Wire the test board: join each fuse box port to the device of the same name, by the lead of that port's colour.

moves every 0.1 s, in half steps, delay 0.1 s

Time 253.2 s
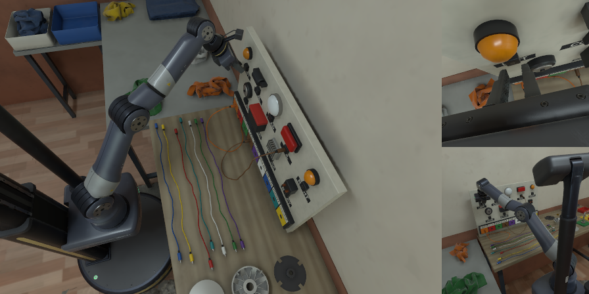C559 R527655432563576518528500404023e436647367

R452480483
R420476475
R403484470
R392488464
R392496464499498502500
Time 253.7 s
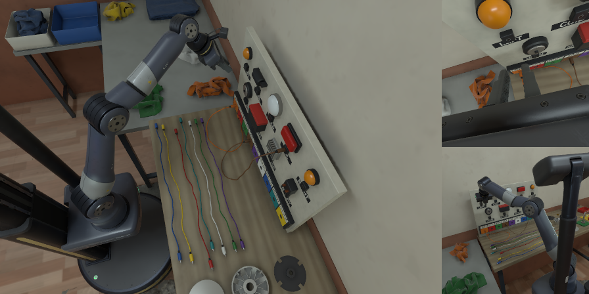C559 R512652427563575519528500404023e423635357

R399500468499490502500
R412502470500478500500
R421504473501470498500
R425508475500464500500
R426514478500460500500
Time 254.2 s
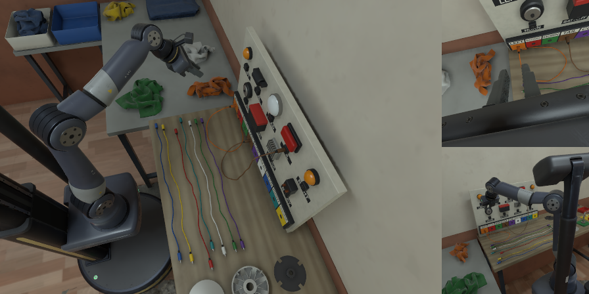C559 R488652420561575526539500408023e403625336

R431522481503460499500
R439536483503462499500
R449548486500462500500
R459560491500462500500
R472566496503462499500
